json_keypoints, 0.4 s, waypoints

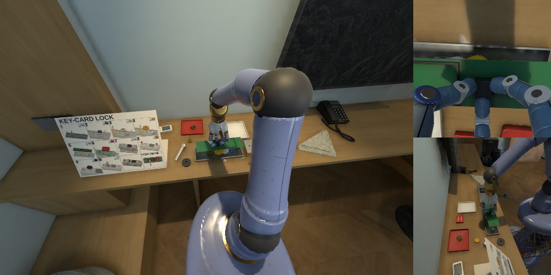R 457 32 104, -8 -2 -100, 46 89 -5, 15, tips 0 -16 147, 16 9 146, -11 7 145. Camera 15 142 701, 62 -8 -78, -12 -99 0
{"arm": {"points": [467.2, 34.1, 223.6, 449.3, 16.1, 105.0, 465.5, 47.5, 103.1], "thumb": [0.0, -15.6, 146.6], "index": [15.8, 9.5, 146.3], "middle": [-11.2, 6.9, 145.1]}}

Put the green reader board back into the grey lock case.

{"arm": {"points": [467.3, 34.3, 213.7, 452.9, 22.7, 94.7, 462.4, 41.1, 93.5], "thumb": [1.0, 6.6, 134.5], "index": [-9.5, -10.0, 127.3], "middle": [7.9, -5.6, 132.0]}}
